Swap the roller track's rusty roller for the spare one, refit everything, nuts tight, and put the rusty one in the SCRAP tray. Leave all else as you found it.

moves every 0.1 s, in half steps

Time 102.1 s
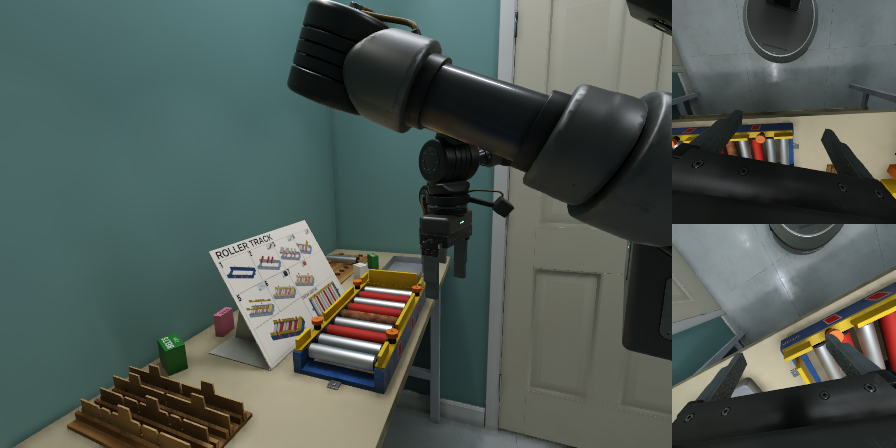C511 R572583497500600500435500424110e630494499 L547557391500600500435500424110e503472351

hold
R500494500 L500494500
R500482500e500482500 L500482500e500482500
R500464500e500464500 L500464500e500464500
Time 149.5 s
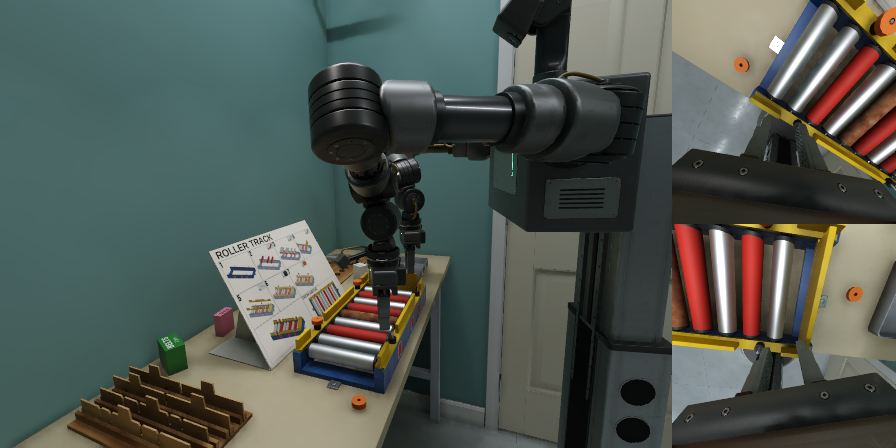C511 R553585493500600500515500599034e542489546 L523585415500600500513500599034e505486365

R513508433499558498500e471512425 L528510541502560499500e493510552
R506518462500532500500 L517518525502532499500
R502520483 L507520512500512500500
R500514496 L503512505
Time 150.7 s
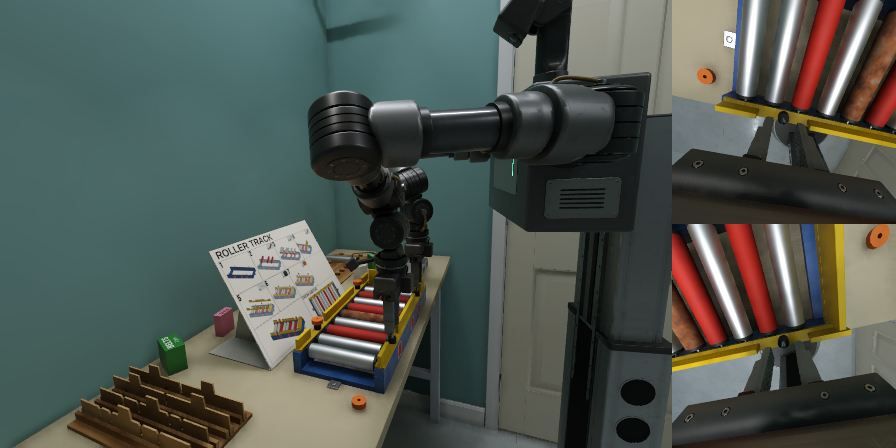C511 R555592484500600500541500591030e538495535 L527592421500600500541500591030e503492373

R500546500 L500546500
R500538500 L500538500
R500526500 L500524500
L502510499
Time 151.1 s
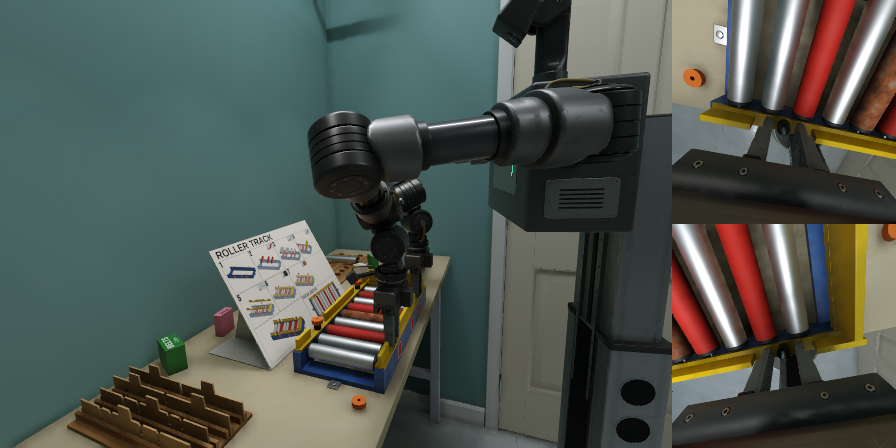C511 R555599484500600500541500591030e539502535 L527599421500600500541500591030e504499374

hold
hold
R500500500500500500481 L500500500500500500481
hold
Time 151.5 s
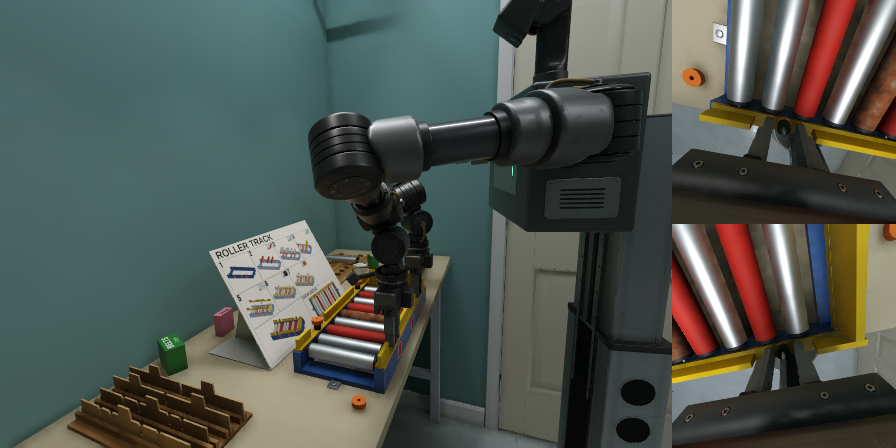C511 R555599484500600500541500591020e539503535 L527599421500600500541500591022e504499374

hold
hold
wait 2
R502486499 L501486502
R502470499 L501470502
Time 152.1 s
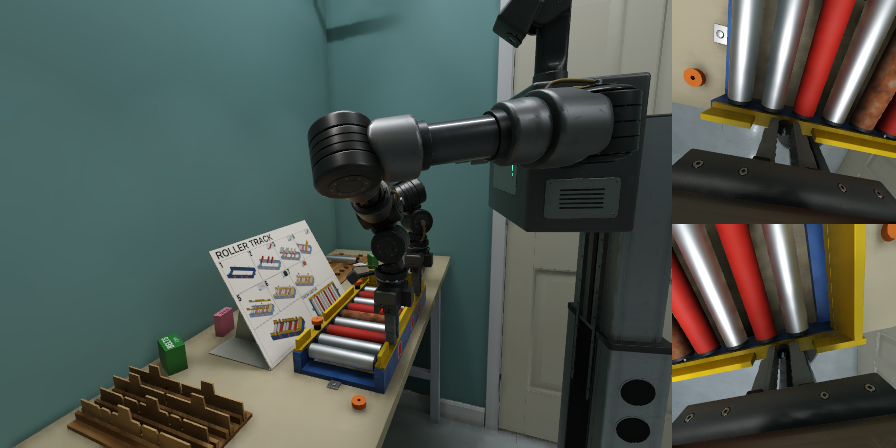C511 R555597484500600500541500591017e539502535 L527597421500600500541500591017e504499374

R500450500 L500450500
R501440502 L500438496
R504442519 L489440481
R506454538 L477454460
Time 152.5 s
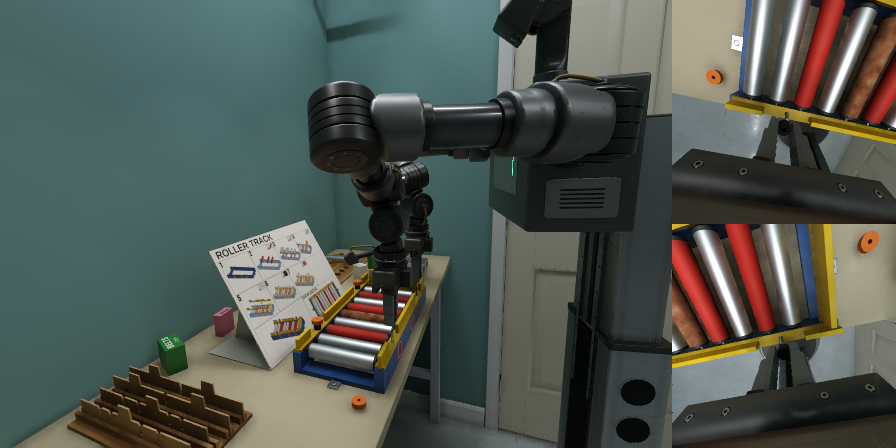C511 R556586486500600500541500591017e538492537 L526586418500600500541500591017e504489371

R509476568e528470574 L459476429e516468410
R511492593e545484603 L445492407
R513500608e561494619 L438500395
R516502613e575498623 L436500391
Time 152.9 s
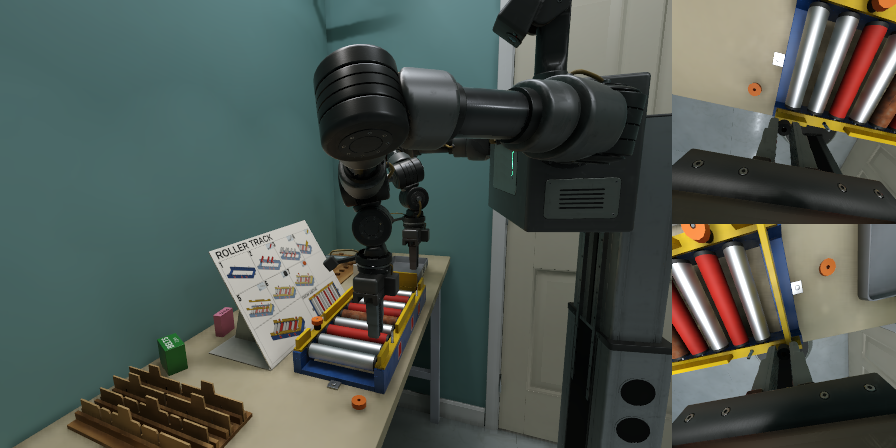C511 R558584505500600500541500591017e547489555 L514584400500600500541500591017e508485351

R516506613e585504617 L435500390
R516518608e588512606 L439506392
R512542590 L445526403
R509566564 L454550423
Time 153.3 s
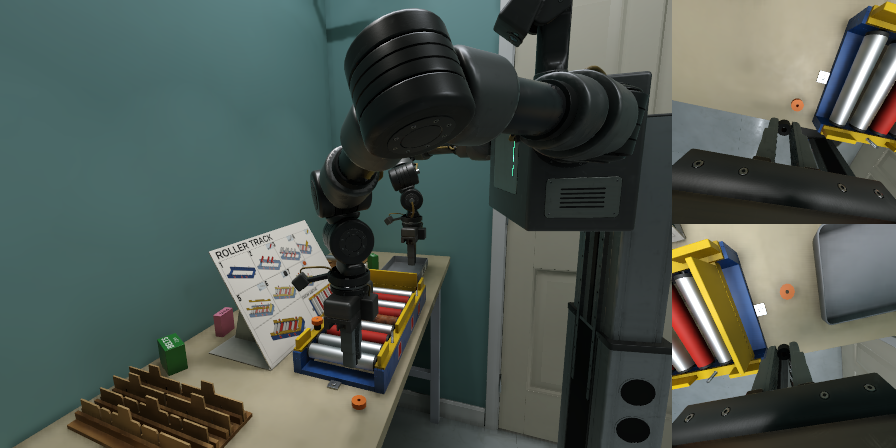C511 R561590524500600500541500591017e564491577 L503587380500600500541500591017e517485331

R505594536 L470588448
R499598514 L482606473
R499586503 L492604491e498576508
R500566500 L499584498e501568506
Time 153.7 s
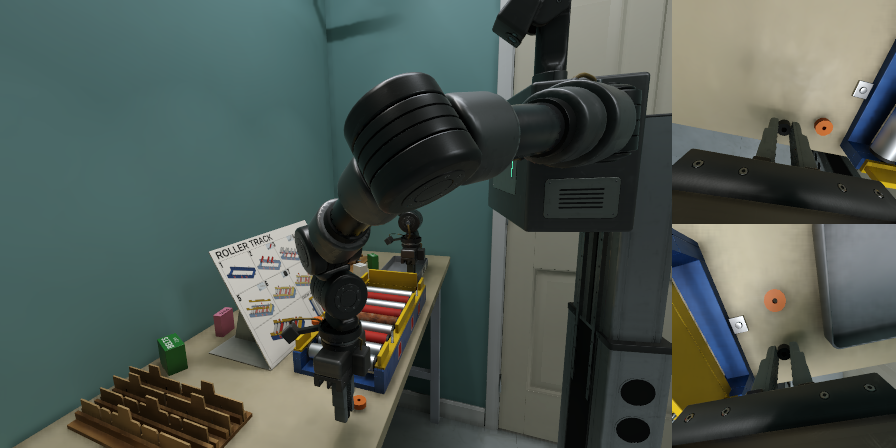C511 R561608528501600500541500591017e569506579 L499607374501600500541500591017e518498330

R502542499 L504554502e501546506
R502526499 L503532501e500524504
L501514502e499508503
R500504500 Le499504503
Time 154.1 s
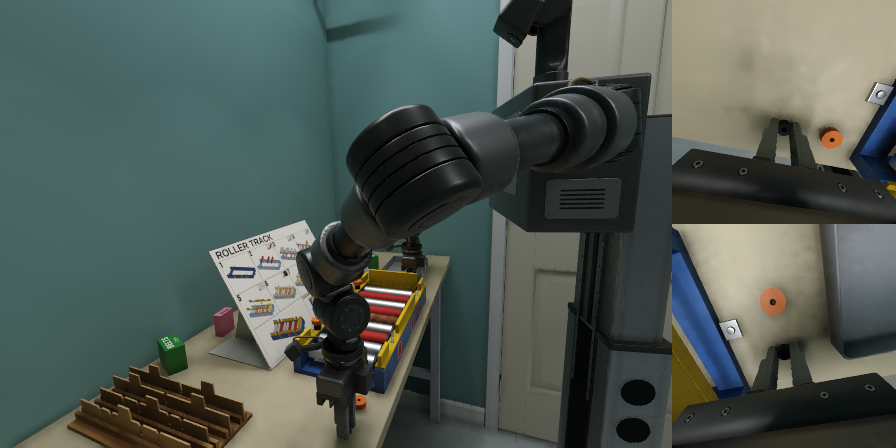C511 R561613528500600500541500591017e570511579 L500613374500600500541500591017e518504331

hold
hold
hold
R500500500500500500513 L500500500500500500513
hold
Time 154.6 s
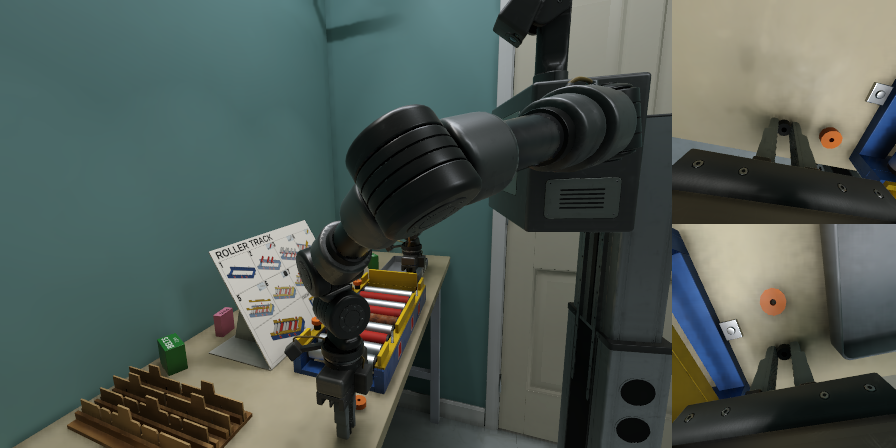C511 R561613528500600500541500591027e570511579 L500613374500600500541500591018e518504331

hold
hold
R500494500 L500488500
R500484500 L500468500
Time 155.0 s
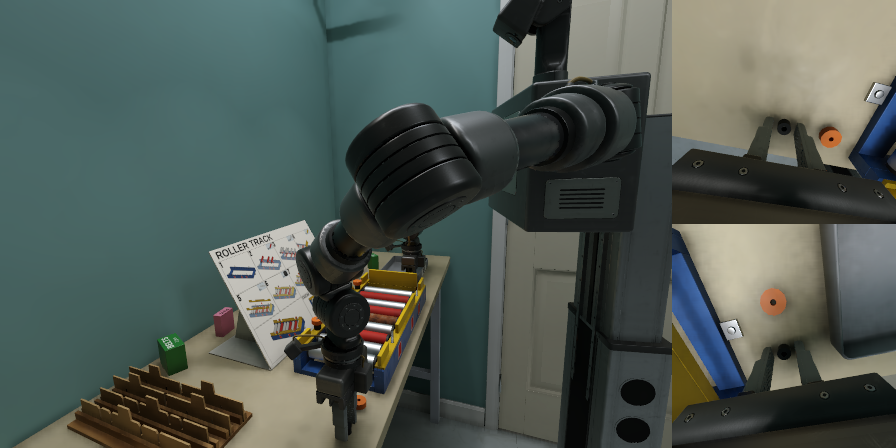C511 R561612528500600500541500591030e570510579 L499611374500600500541500591030e518504331

R500466500 L501434502
R502448499e494458506 L501402502e507438480
R500432500e493446504 L509388516500490500497e503430485
R499420498e492434502 L522394538500474500500e498438505
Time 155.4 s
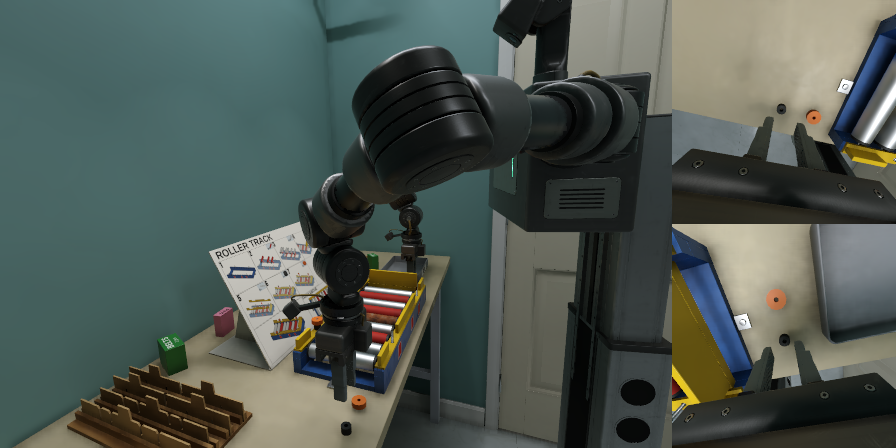C511 R561601527500600500541500591030e569503580 L501593376499600500537500593027e519493327

R493418492500498500507e497458499 L539422568499452498500e479460532
R485420481e478436485 L551456598499432498500e460484567
R472438467503500505500 L561484615501418497500
R454456452505500513500 L564496620502414499500
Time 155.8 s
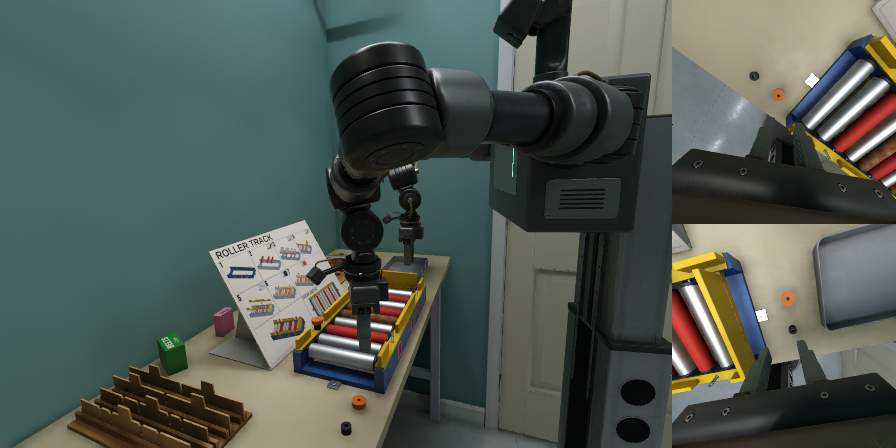C511 R557586523497600501541500591037e565491577 L511584396500600500490500599027e513489338

R448476437506500515500 L564502618502414499500
R444488430506500515500 L564502618501416497500
R442496430507500517500 L565500619499414498500
R442500430507500517500e432490396 L564500618500414500500e477478658
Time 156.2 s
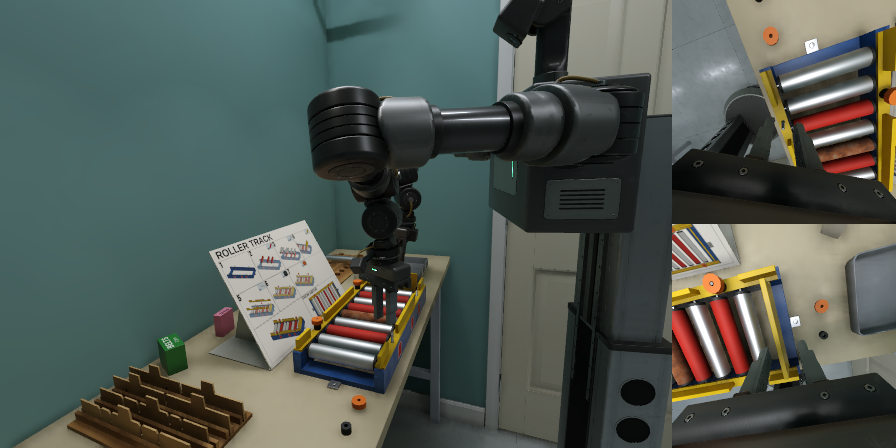C511 R545584509486599506540500591037e551488561 L524585419500600500437500577027e505492364

R444500433506500515500e441472393 L560500611500420500500e485474649
R450498441505500513500e454470402 L553500594500430500500e499488625
R462498453504500511500 L540508567502448499500
R470496464502500508500 L522514538502470499500
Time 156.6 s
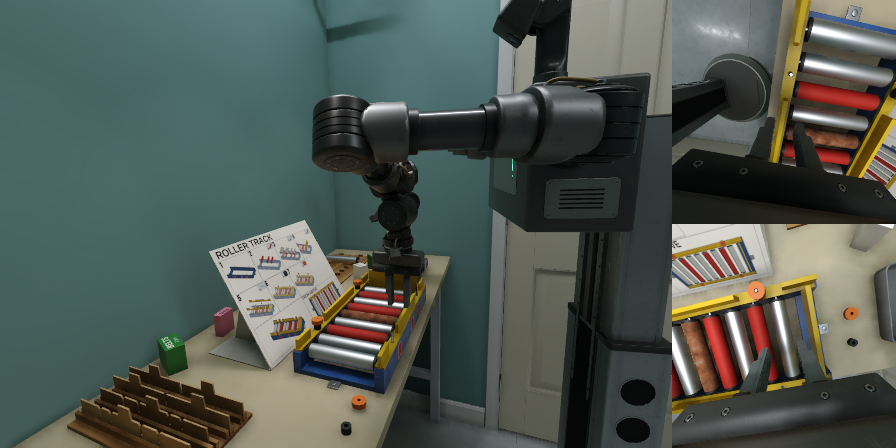C511 R536584498478597510540500591037e541484542 L534585436500600500410500544027e504490390

R483500478502500503500 L510518517502486499500
R492502491501500502500
hold
hold
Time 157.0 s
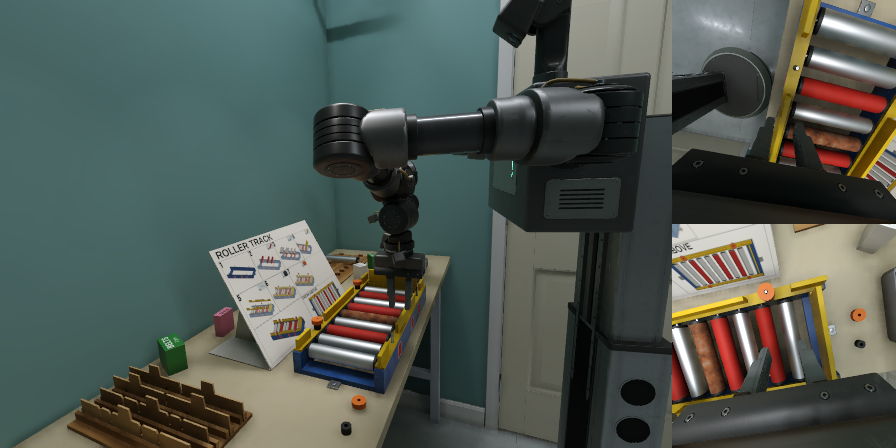C511 R534584496476597510541500591037e539484538 L535587438500600500409500540027e504493392

R503498501
hold
hold
L499516498500500500497
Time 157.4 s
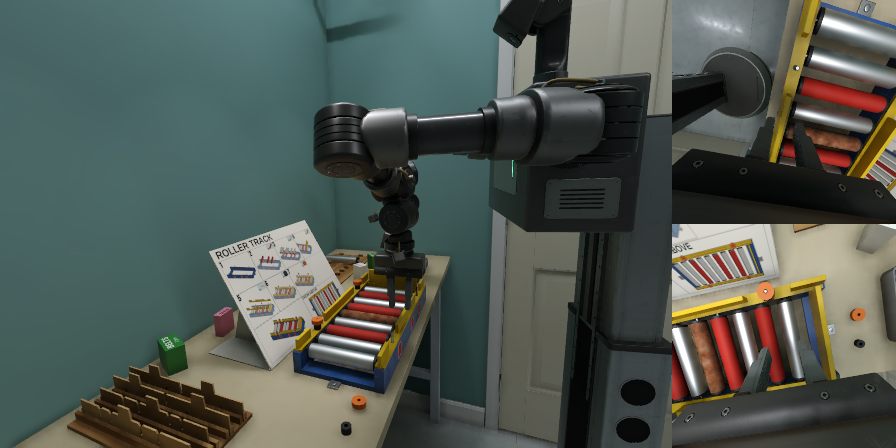C511 R535584496476597510541500591037e539484538 L535587438500600501409500540027e504492392

L500534500500500500497
L500546500
L500548500
L500538500
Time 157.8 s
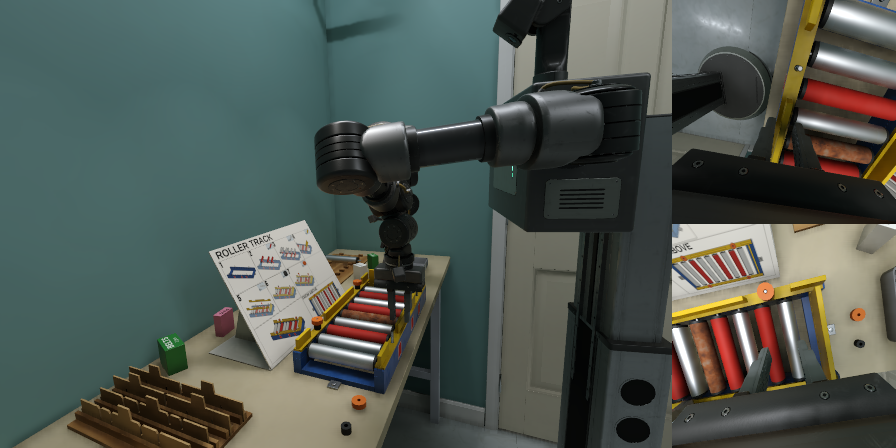C511 R535584496476597510541500591037e539484538 L534596438500600500409500540024e504499392

L502524499
L502510499
L500504500
hold
hold
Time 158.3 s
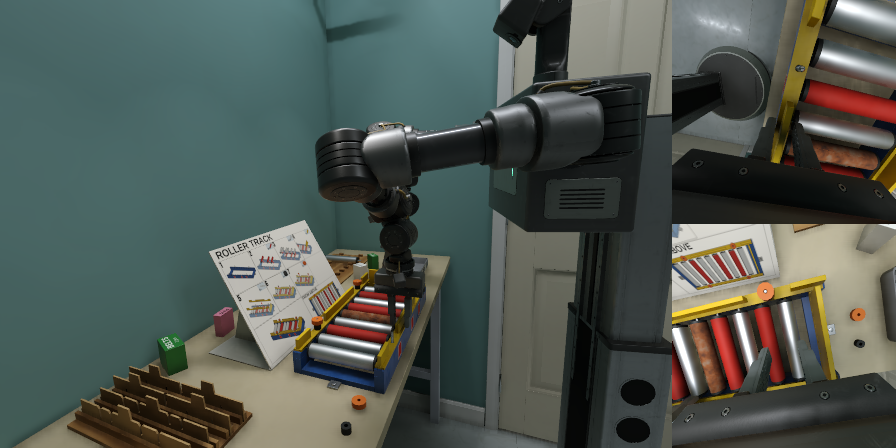C511 R535584496476597510541500591037e539484538 L534599438500600501409500541024e504502392

L500500500500500500476
R500500500
hold
hold
